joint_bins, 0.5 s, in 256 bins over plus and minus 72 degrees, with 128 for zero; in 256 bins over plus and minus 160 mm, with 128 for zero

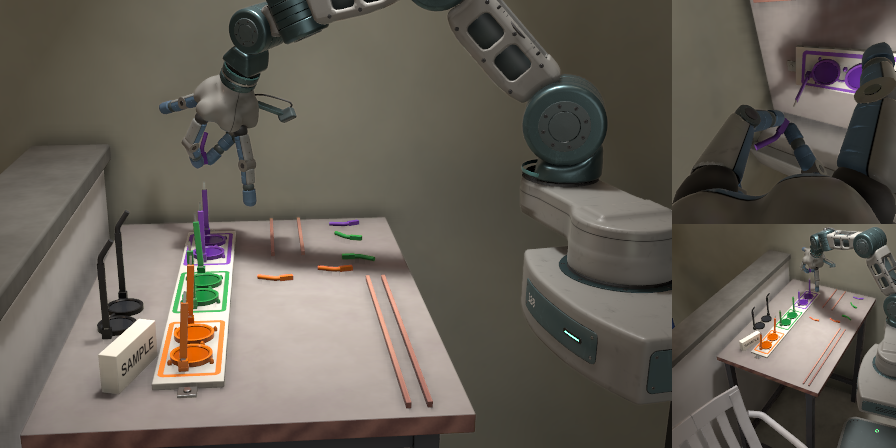R joints 87 -59 35 79 17 36 -77, 543 -507 150, 31 -43 -85, 81 59 0, 5, tips 0 -13 157, 117 0 143, 0 12 158, -119 0 142. Torso joints 547. Base. Camera 657 936 494, -22 -93 -31, -97 23 0

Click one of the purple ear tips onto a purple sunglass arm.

121 129 130 127 143 128 139 0 128 130 127 126 128 130 128 126 127 129 128 129 128 128 128 128
